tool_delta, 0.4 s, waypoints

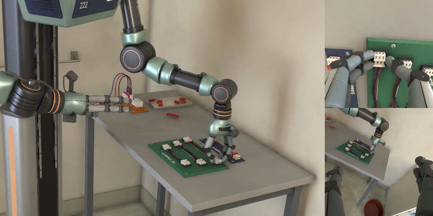R -112 457 1212, 78 29 56, 62 -45 -64, 126, tips 0 -75 146, 12 74 147, -12 74 147. L 228 708 1483, 1 100 0, -88 1 -48, 20, tips 0 20 146, 12 -16 146, -12 -17 147. Base. Camera 736, 2 34 94, 100 -6 0

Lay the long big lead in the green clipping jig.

R501500500 L499500500499500501515t500507499i500492500m500493500 B499500500
